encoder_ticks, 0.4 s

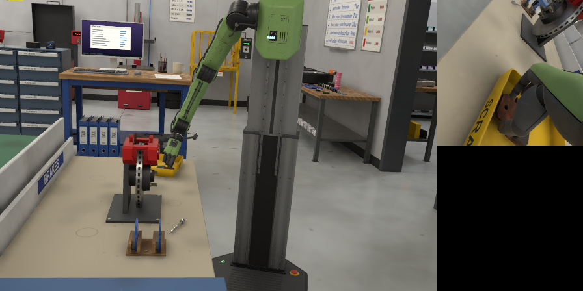R joints -37 28 43 30 16, 39 -457 22, 1 -22 -97, 100 7 0, 27, tips 15 18 124, 15 75 125, 6 45 63, -10 42 56. Torso joints 934. Base. Camera 1991 126 679, -95 -17 -25, -19 98 6
1631,2366,2538,2387,2231,27,15,18,124,15,75,125,6,45,63,-10,42,56,934,0,0,2048

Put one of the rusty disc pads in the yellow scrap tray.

1633,2364,2538,2384,2228,12,15,32,122,17,61,123,6,45,63,-10,43,55,934,0,0,2048
